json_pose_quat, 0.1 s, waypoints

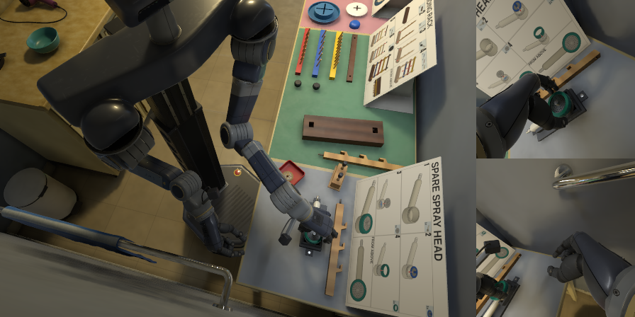R 385 -162 160, 62 45 -64, 58 -81 0, 10, tips 15 29 124, 15 65 126, 7 43 74, -10 40 66, -22 39 59. L 508 37 56, 0 -1 -100, -90 -43 0, 64, tips 15 -7 124, 24 -86 126, 6 -86 125, -10 -40 66, -21 -39 59. Base. Camera 531 -224 1009, -37 26 -89, 69 72 -8
{"right": {"position": [0.385, -0.162, 0.160], "rotation": [0.131, -0.864, -0.275, -0.402], "gripper": 0.010, "thumb": [0.015, 0.029, 0.124], "index": [0.015, 0.065, 0.126], "middle": [0.007, 0.043, 0.074], "ring": [-0.010, 0.040, 0.066], "little": [-0.022, 0.039, 0.059]}, "left": {"position": [0.508, 0.037, 0.056], "rotation": [0.004, 0.847, -0.532, 0.004], "gripper": 0.064, "thumb": [0.015, -0.007, 0.124], "index": [0.024, -0.086, 0.126], "middle": [0.006, -0.086, 0.125], "ring": [-0.010, -0.040, 0.066], "little": [-0.021, -0.039, 0.059]}, "base": [0.000, 0.000, 0.000]}

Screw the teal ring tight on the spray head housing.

{"right": {"index": [0.015, 0.064, 0.125], "middle": [0.006, 0.043, 0.074], "little": [-0.021, 0.039, 0.059]}, "left": {"position": [0.508, 0.036, 0.057], "rotation": [0.001, 0.976, -0.216, -0.001], "index": [0.024, -0.086, 0.125], "ring": [-0.010, -0.040, 0.065], "little": [-0.021, -0.039, 0.060]}, "base": [0.001, 0.000, 0.000]}
